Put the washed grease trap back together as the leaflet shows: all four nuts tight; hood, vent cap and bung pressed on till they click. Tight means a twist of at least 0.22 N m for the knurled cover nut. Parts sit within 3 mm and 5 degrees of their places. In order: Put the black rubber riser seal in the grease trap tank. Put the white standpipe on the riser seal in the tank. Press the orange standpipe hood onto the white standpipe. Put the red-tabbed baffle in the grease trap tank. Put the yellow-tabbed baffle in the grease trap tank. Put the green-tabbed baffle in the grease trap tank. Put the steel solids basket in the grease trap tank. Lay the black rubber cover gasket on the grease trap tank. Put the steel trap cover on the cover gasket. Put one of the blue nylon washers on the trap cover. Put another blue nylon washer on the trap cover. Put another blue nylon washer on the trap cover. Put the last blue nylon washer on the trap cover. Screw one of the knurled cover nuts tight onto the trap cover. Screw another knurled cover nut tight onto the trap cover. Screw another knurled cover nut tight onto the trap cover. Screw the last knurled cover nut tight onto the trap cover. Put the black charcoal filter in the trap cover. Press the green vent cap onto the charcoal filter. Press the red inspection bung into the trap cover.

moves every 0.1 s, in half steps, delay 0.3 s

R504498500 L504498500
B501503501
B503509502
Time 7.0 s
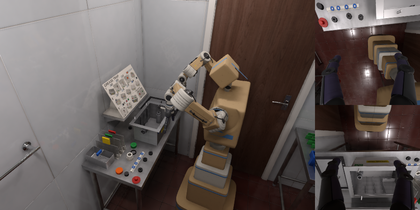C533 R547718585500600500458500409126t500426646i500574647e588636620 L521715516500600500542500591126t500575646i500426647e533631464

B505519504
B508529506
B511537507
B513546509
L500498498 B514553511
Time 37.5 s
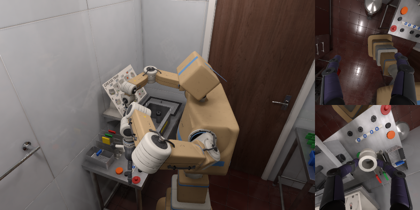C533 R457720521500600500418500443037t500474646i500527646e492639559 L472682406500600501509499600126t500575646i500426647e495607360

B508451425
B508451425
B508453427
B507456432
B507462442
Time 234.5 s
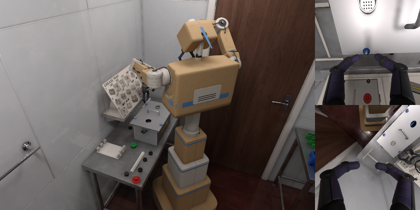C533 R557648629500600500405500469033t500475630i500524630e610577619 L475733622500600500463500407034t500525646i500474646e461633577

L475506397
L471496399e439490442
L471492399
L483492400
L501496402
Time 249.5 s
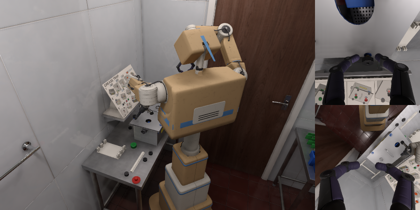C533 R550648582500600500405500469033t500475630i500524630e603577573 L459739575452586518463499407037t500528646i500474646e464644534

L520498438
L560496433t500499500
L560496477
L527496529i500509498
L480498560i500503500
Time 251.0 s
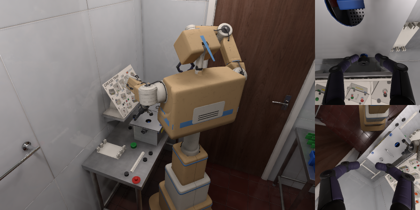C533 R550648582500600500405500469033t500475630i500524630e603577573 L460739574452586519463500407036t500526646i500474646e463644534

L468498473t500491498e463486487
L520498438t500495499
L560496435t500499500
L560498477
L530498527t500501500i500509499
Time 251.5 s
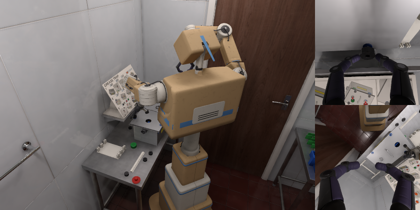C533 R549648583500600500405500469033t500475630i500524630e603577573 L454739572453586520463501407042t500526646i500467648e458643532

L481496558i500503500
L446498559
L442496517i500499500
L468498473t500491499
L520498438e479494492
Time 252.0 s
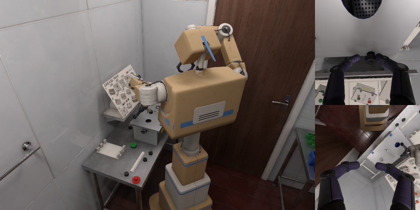C533 R550648582500600500405500469033t500475630i500524630e603577573 L455739578452586518463499407043t500534647i500474647e463644534

L560496433t500499500
L560496477
L530496527t500501500i500509499
L480498560i500504500
L444498559i500501500
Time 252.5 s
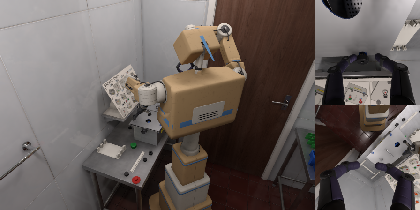C533 R549648582500600500405500469033t500475630i500524630e603577573 L460740570453586520462500407039t500526646i500471647e461644533

L442496517
L471498471t500491499
L522498436
L560496435t500499500e510504503
L558496477
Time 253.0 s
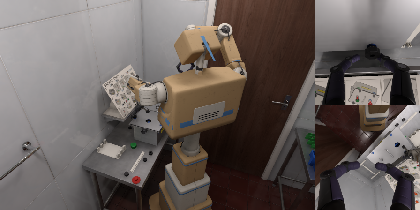C533 R549648583500600500405500469033t500475630i500524630e603577573 L451740576453586519463500407037t500528646i500474647e459644532

L528496527i500509498
L480498560i500503499
L446498557i500501500
L444496517
L470498473t500491499
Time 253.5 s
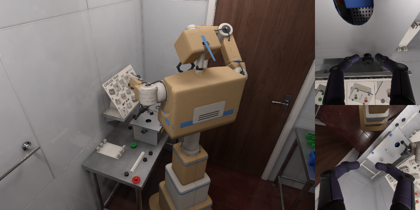C533 R550648582500600500405500469033t500475630i500524630e603577573 L459740575452586518463499407038t500528646i500474646e464644534

L520498438t500495499
L560496435t500499500e508506503
L558496477e535506515
L528498527t500501500i500508498
L480498560i500503499
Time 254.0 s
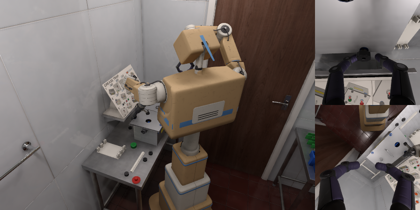C533 R549648583500600500405500469033t500475630i500524630e603577573 L457740570453586520462501407043t500526646i500467648e459644532

L446498557i500501500
L444496517
L468496473t500491499
L520498438t500495499
L556496435t500499500e506500503
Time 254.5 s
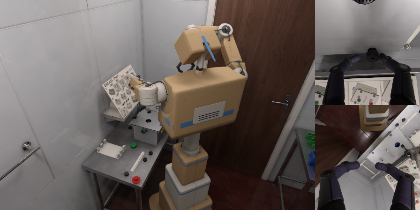C533 R550648583500600500405500469033t500475630i500524630e603577573 L452740578452586518463499407040t500530646i500474647e462644533

L540496478e521500510
L498496524i500509498
L481498534
L489498515
Li500500501
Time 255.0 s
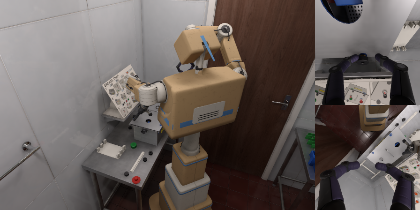C533 R550648582500600500405500469033t500475630i500524630e603577573 L457740572452586519463500407037t500526646i500473647e461644533

Li500499500
hold
hold
L517496469
L529496450
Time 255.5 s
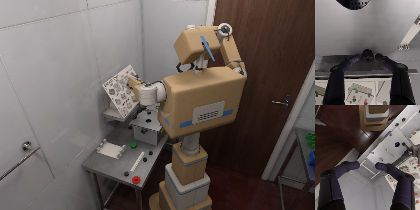C533 R549648582500600500405500469033t500475630i500524630e603577573 L456740574453586519463500407036t500526646i500474646e461644533

L528496482
L513498531
L478498562
L446498559
L446496515
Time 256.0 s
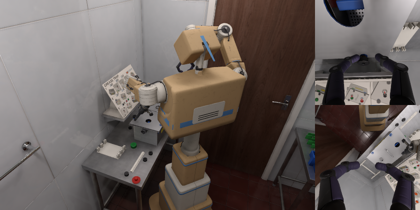C533 R549648582500600500405500469033t500475630i500524630e603577573 L460740572453586519463500407037t500527646i500473646e463645534

L473496471t500491499
L520496436t500495499e479494492
L558496435t500499500
L558496477i500503500
L530498527t500501500i500509499
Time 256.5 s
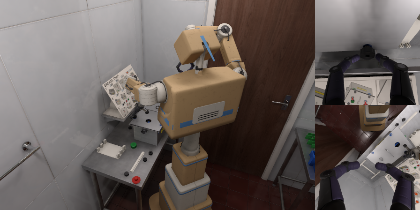C533 R549648583500600500405500469033t500475630i500524630e603577573 L453740573453586519463500407039t500526646i500471647e458643532

L480498560i500504500
L444498559i500501500
L442496517
L471496471t500491499
L522496436e481496492
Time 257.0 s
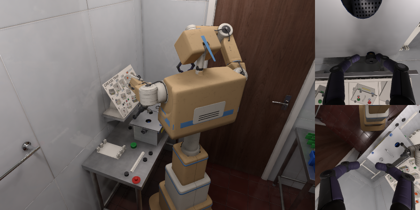C533 R550648582500600500405500469033t500475630i500524630e603577573 L455740578452586518463499407043t500534647i500474647e463645534

L560496437t500499500
L558498479
L530498527t500501500i500509498
L481496558i500504499
L444498557i500501500
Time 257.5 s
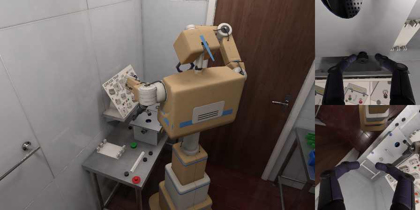C533 R549648582500600500405500469033t500475630i500524630e603577573 L459740570453586520462501407039t500526646i500471647e461644533

L442496517
L471496471t500492499
L522496438e481496492
L560496435t500499500
L560498477
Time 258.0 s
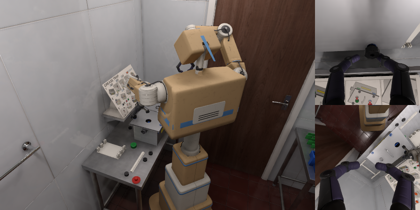C533 R549648583500600500405500469033t500475630i500524630e603577573 L451740576453586519463500407037t500528646i500474647e459644532

L530498527i500509498
L479496558i500503499
L444498557
L442496517
L470498473t500492498
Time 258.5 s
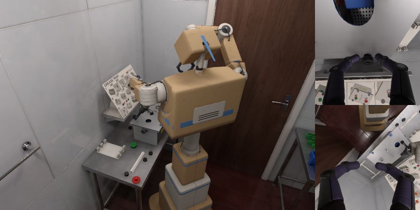C533 R550648582500600500405500469033t500475630i500524630e603577573 L459740575452586519463500407037t500528646i500474646e464645534

L522496438t500496499e479494492
L560496435t500499500
L561496475
L530496527i500509499
L480496560
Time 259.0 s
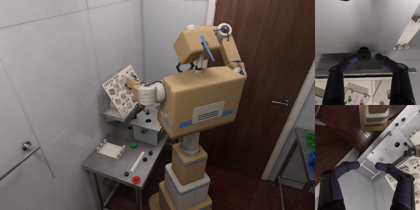C533 R549648583500600500405500469033t500475630i500524630e603577573 L456740570453586520462501407044t500526646i500466648e459644532

L444498557i500501500
L444496517
L468496473t500491499
L520498438t500495499
L560496435t500499500e508504503
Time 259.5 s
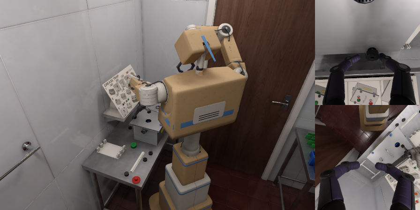C533 R550648583500600500405500469033t500475630i500524630e603577573 L452740578452586518463499407039t500530647i500474647e462644533

L561496475
L530496527t500501500i500509498
L481498558
L446498559i500501500
L442496517
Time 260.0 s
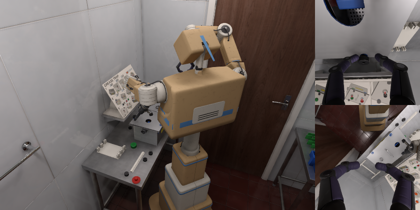C533 R550648582500600500405500469033t500475630i500524630e603577573 L460739572452586519463500407037t500526646i500473647e463645534

L464496475504500500500t500491499
L523498442502486500500e500502500
L566496438500470502500t500499500e548508519
L559496467498462502500e568510524
L522496500498460502500i500508498e563512518
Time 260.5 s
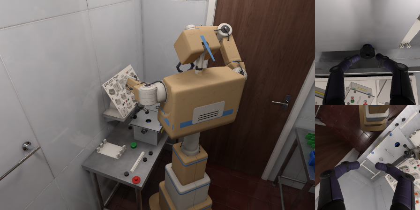C533 R549648583500600500405500469033t500475630i500524630e603577573 L453740573452586518466501406038t500526646i500471647e459644532

L492496521500460500500i500504499e557514513
L482498524500462500500
L478498520500464500500
L479498512500466500500
L487496505502476500500
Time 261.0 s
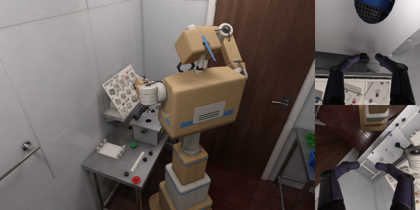C533 R550648583500600500405500469033t500475630i500524630e603577573 L459740573448586499500499400036t500526646i500473646e475647537

L498494500
hold
hold
L499496494500500500500i500499500
hold
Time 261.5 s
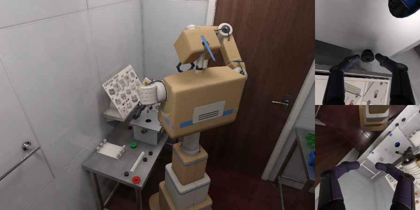C533 R550648583500600500405500469033t500475630i500524630e603577573 L456740575449586491517500402036t500526646i500474646e486652537

L501496494t500495500i500504500
hold
L499496492t500495500
Lt500500499i500504500
L497496492500504500500t500492498i500509498
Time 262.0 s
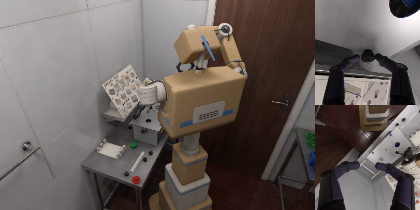C533 R550648583500600500405500469033t500475630i500524630e603577573 L456740575449586491517500402032t500525647i500476646e487652537

L499496492500516500500t500481493i500526490
L499496492500530500500t500470486i500539479
L497496492502536500500t500469485i500542476
L497496492502536500500t500469485i500543475
L497494494500538500500
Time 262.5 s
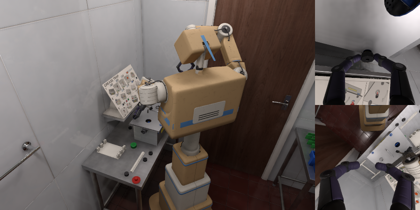C533 R550648583500600500405500469033t500475630i500524630e603577573 L456740575448586496506499400027t500522646i500478646e478649537

L497494494498540500500t500471486
L496496496500538500500
L496494496500538500500
L494494495500538500500
L494496495500538502500
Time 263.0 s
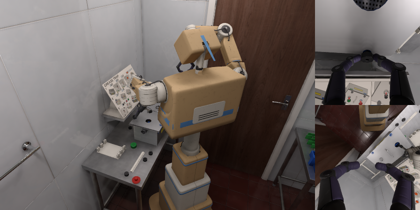C533 R550648583500600500405500469033t500475630i500524630e603577573 L456740574451586514473500404026t500521645i500478646e465645534

L494496497500528502500
L496496498500520500500
L498496498500516500500
L500496498500514500500
L500496498500514500500
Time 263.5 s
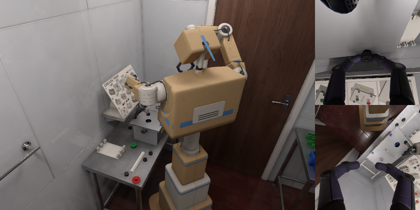C533 R549648583500600500405500469033t500475630i500524630e603577573 L455740574456586526449500414026t500520645i500478646e457642531

L500496498500514500500e483500490
L500496496500514502500
L500496496500514502500
L500496498500516500500e481500488
L500496498500516500500
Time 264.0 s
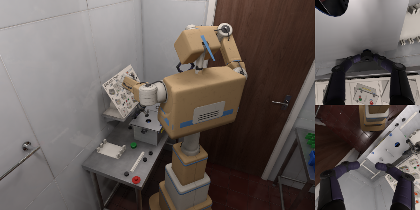C533 R549648583500600500405500469033t500475630i500524630e603577573 L455740574459586531440500420026t500520645i500478646e453641530

L500496496500514500500e481500488
L500496496500514500500
L500496496500514500500e481502486
L502496498500516500500
L502496496500516500500
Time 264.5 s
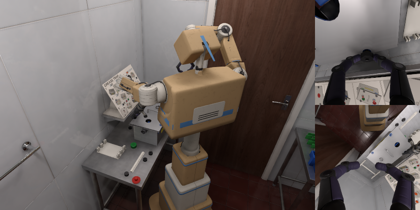C533 R549648583500600500405500469033t500475630i500524630e603577573 L455740574463586536432500427026t500520645i500478646e449641527

L502496496500516500500t500472487i500544473
L502496496500514500500
L502494496500514500500e487498489
L502494496498514502500
L502496496500516500500e483502484
